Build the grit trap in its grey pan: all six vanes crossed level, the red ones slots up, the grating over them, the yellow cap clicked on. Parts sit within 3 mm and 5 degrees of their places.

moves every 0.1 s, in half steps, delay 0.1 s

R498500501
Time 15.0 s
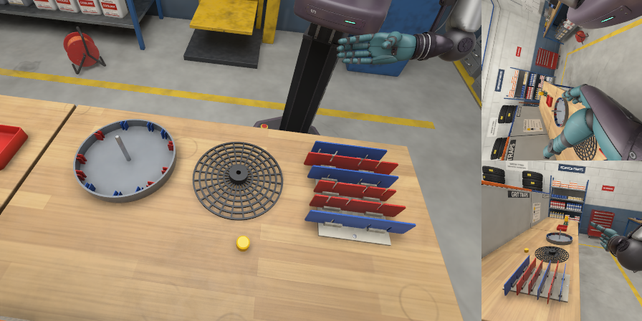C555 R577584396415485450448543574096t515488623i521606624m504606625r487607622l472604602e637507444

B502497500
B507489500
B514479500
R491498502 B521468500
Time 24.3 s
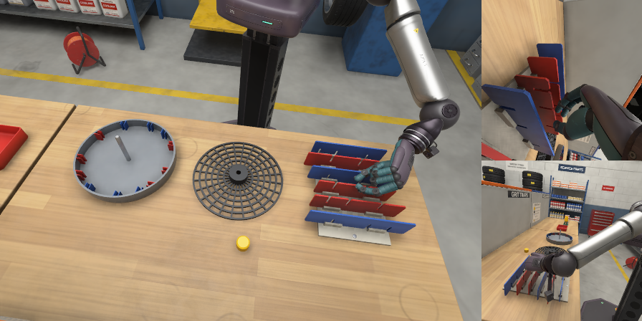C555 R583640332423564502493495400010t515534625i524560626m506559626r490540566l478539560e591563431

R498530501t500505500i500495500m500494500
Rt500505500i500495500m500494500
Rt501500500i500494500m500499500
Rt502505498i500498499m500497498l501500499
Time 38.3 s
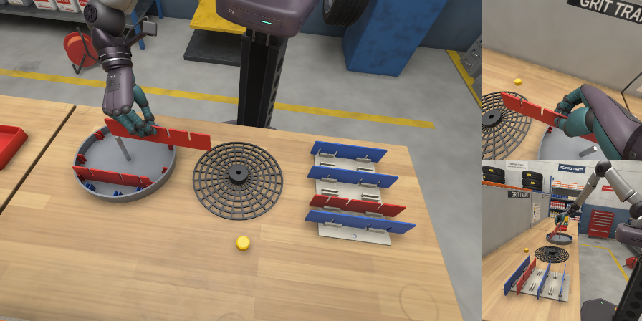C555 R450615351540591488484495401000t515539624i524554625m507554625r490542556l478541551e485508412

R375514499
R388534499
R422562500498502501500
R456584502t502512496r500501500
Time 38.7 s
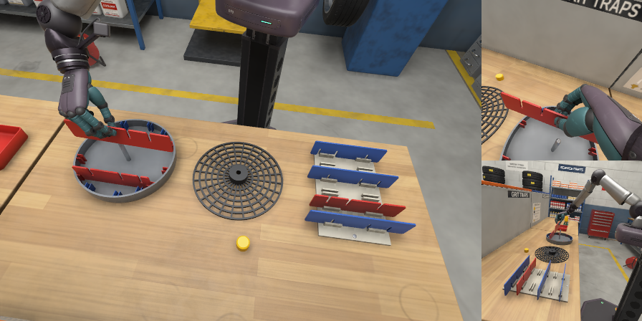C555 R427618350540591488484495401000t515539624i524554625m507554625r490542556l478541551e472519411

R486580501
R498560501
R501532502
hold
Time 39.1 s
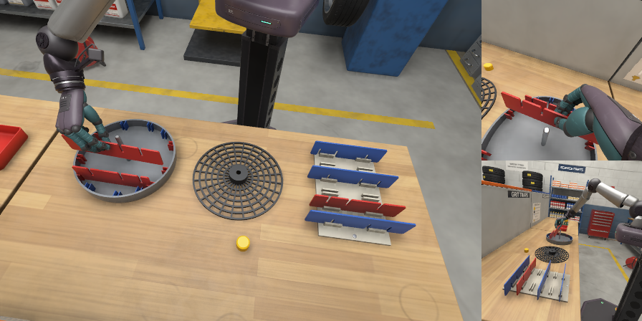C555 R422631350540591488483494402000t516539624i524554625m507554625r490543556l478541551e465531409

R501502502
hold
hold
R501498502
hold
hold
R502498503
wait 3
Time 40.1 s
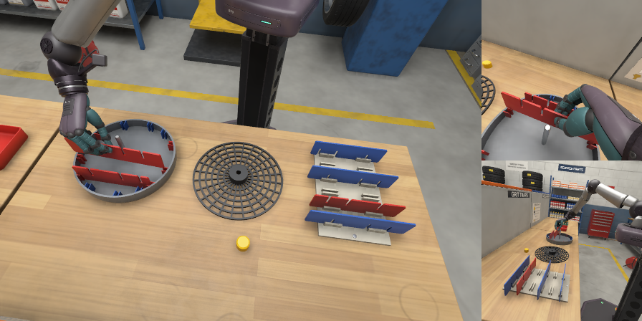C555 R422633350540591488483494402000t516539624i524554625m507554625r490543556l478541551e465532409

R501510502499496498500
R501522502495494497500
R500536503
R500538503
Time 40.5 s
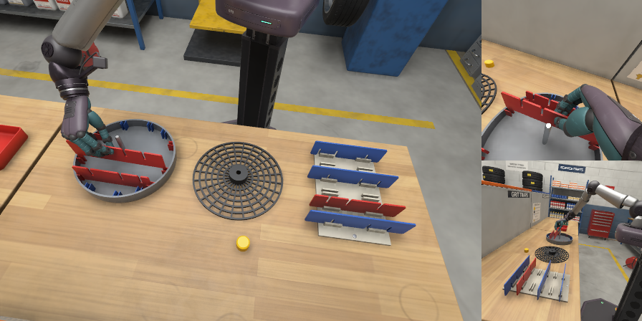C555 R422636350541590487485493401000t516539624i524554625m507554625r490543556l478541551e464534409

R502542503500498500500
R501538502
R501528502
hold
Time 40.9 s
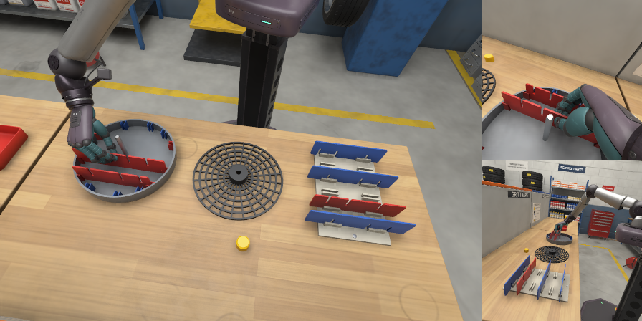C555 R422643350541590487486493401000t516539624i524554625m507554625r490543556l478541551e461540409

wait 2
R501498502t501506498i499497499m499497499
Rt500499500i500500501m500499500
R501496502t500498500i500502500m500502500
R501492502t500496500i500504500m500504500
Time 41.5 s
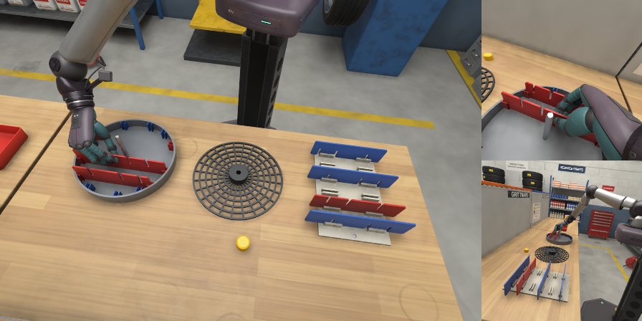C555 R422644350541590487486492401001t516538624i524555626m506554626r490543556l478541551e461541409

R501474502t500494500i500508500m500509500r500499502l500499501
R503450500i500506500m500507500r500500504l500499504
R508420501r500499504l500499503
R522402498r500499503l501499505
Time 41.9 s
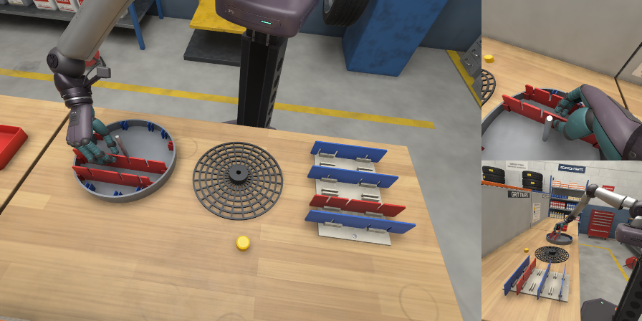C555 R422640350541590487486492401014t515533624i524561626m506562626r490543558l478541553e462538409

R552410492r500497504l501500503
R587430485r500498504l500500503
R612458481l500500502
R624476480r500500502
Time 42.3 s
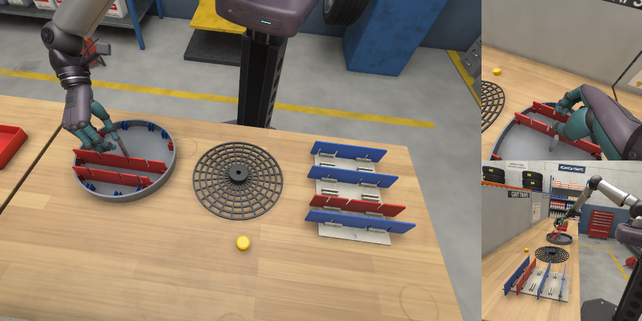C555 R430625349541590487486492401016t516532624i524562625m506563626r490540563l478540557e470524409

R626490480r500500502
R628494479
R628498479l501499501
R626498480
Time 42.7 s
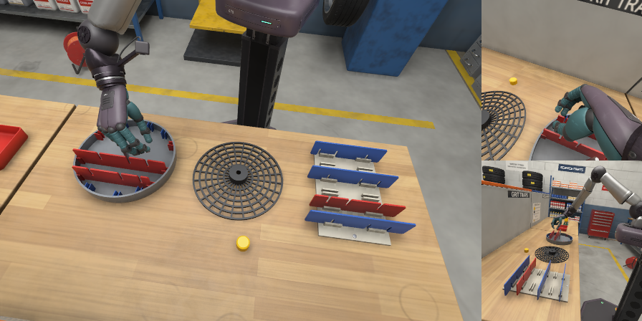C555 R449622345541590487486492401016t516531624i524562625m506563626r490540566l478540559e483514408

R626500480501500502500
R626498480
R626498480
R626498480
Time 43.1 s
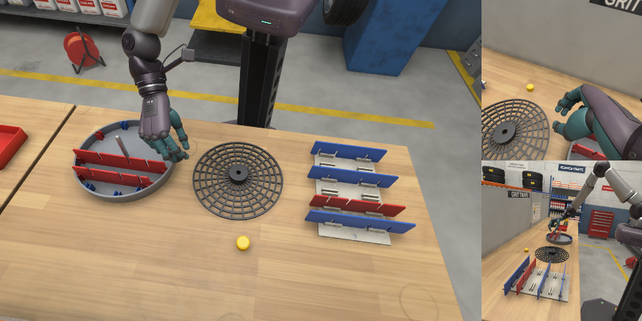C555 R472622341541591487486493401016t516531624i524562625m506563626r490540566l479539560e495508408

R626498480
R626498480
R625498481e567492501
R625498481e568494500
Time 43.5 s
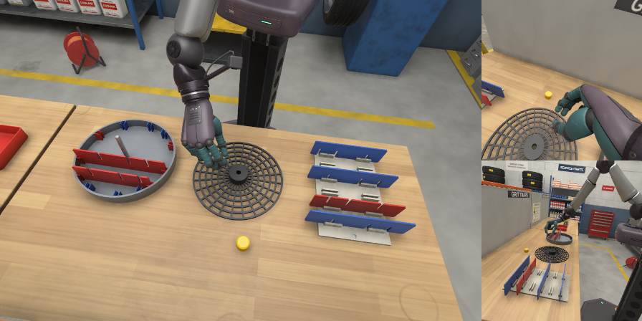C555 R498622336540591488486493401016t516531624i524562625m506563626r490540566l479539560e506504409

R626500480e568498500
R625498478500500500500e567500501
R625498478e568502503
R624498480501500502500e571504503
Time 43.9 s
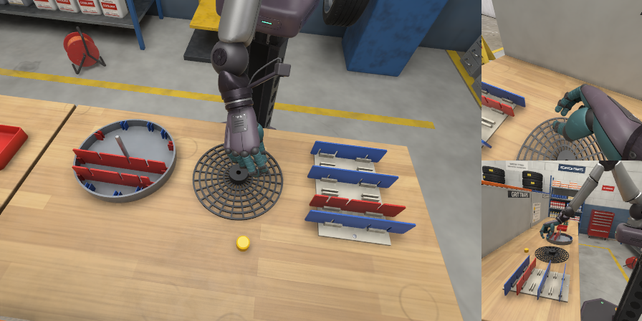C555 R521622332540591488486493401016t516531624i524562625m506563626r490540566l479539560e518504409

R625498481e572508505
R625498481e575512505
R626500480
R626502480
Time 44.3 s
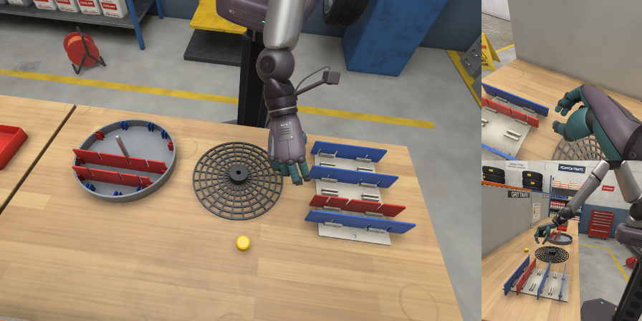C555 R543622328540591489486494401016t516531624i524562625m506563626r490540566l479539560e531505410

R625508481
R622516481
R615530481
R602544484
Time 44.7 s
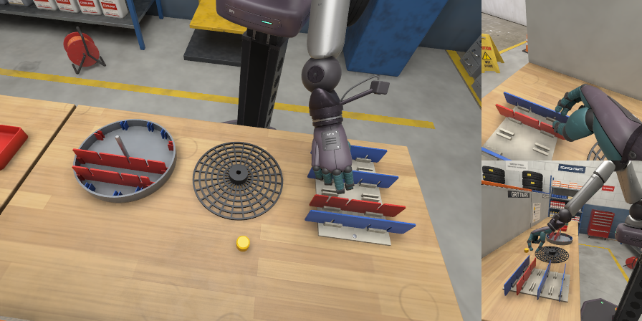C555 R563623324540591489486494401016t516531624i524562625m506563626r490540566l479539560e544509410

R571552490
R540550496e553554497
R516532500e534536499
Re517518499
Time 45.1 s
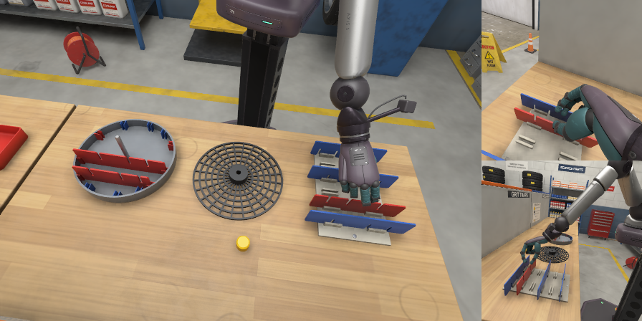C555 R581633321540591489486494401016t516531624i524562625m506563626r490540566l479539560e555519409

hold
R498498501
hold
R498502501
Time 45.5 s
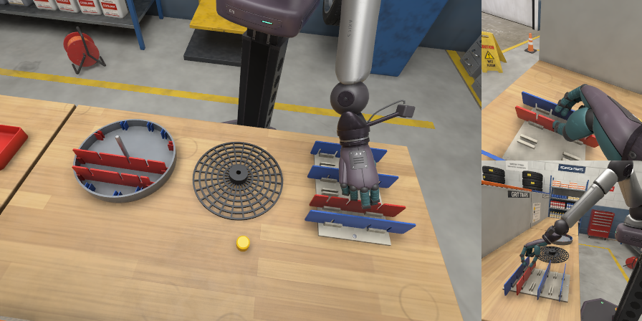C555 R581634321540591488486494401016t516531624i524562625m506563626r490540566l479539560e557521409

R497520502500502500500
R495538504t499505500i500495500m500494500
R495548504
R497544502t500505500i500494500m500494500
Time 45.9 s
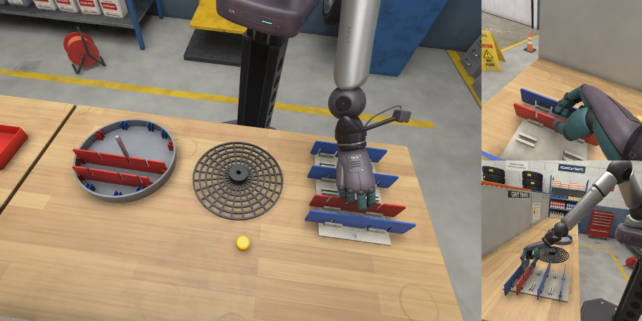C555 R581638321540591488485494401014t515532624i524561626m506561626r490540566l479539560e559524408

R497528502t500505500i500494500m500494500
R500512503t500504500i500494500m500494500
Ri500495500
Rt500505498i499498499m499498498
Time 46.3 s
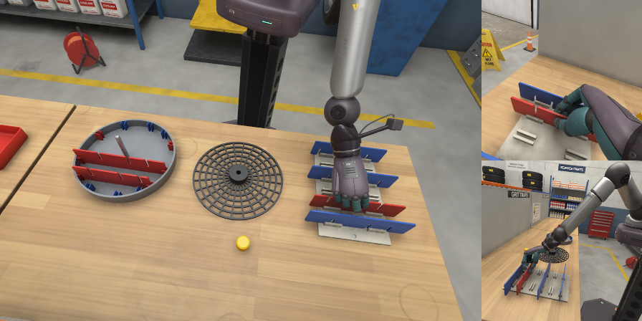C555 R581644321540591488485494401001t515537625i524554626m507553626r490540566l479539560e561529407

Rt501511496i498496498m499496497r500500497l500500498
R500496503t502514495i498495497m499495497l501500497
R500476503m500494497r500500497
R500450503i499493497m500493497r500500497l501501497
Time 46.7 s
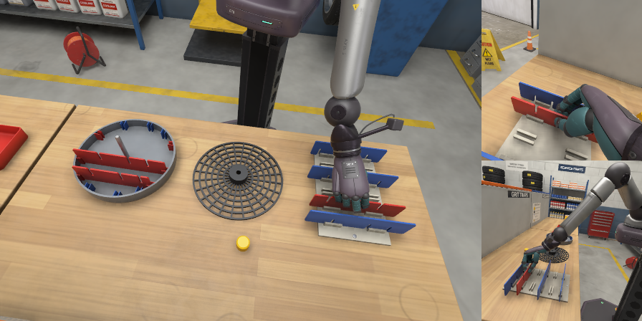C555 R581644321540591488485494401000t515539624i524554626m506554626r490540564l479539557e561529407

R500414503500500500500r500500497
R495392504501502502500r500500497l500500498
R476390508500514500500r500500497l500500498
R456404519500526500500
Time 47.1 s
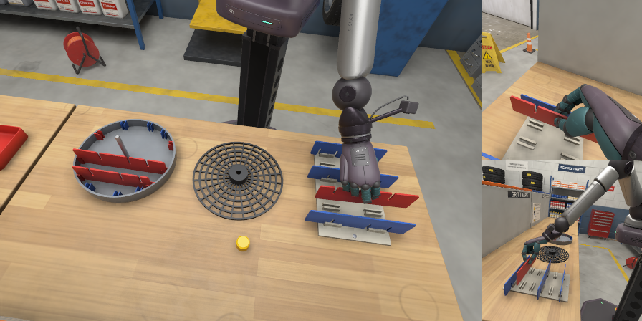C555 R580629321539591488484494401000t515539624i524553625m507553626r490539560l479540554e556519410

R440432527500536500500r500501498l500501498
R429454530500542500500
R425472531500546500500
R425480531500546500500r500501499l500501499
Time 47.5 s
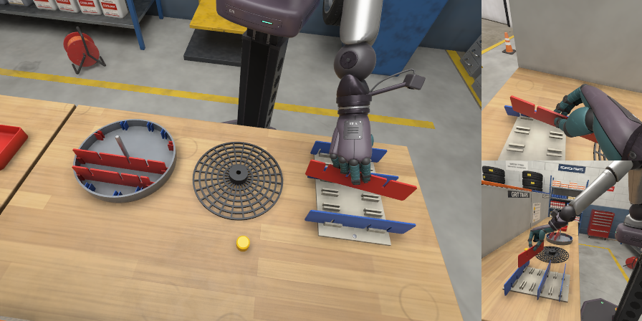C555 R570617325536591480463494407000t515539624i524553625m507553626r490540558l479540552e559508420

R425486531500546500500
R424490529500546500500
R424492529500546500500r499501499l500501499
R427492529500546503500
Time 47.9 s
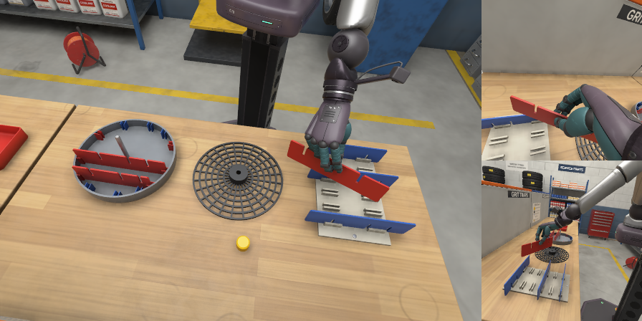C555 R556615329529591471438495422000t515539624i524553625m507553626r490541557l478541551e568509429

R427494529500546503500
R427496529500546500500r500502499e537528522
R425498531500546500500e525524513
R425498531500546500500
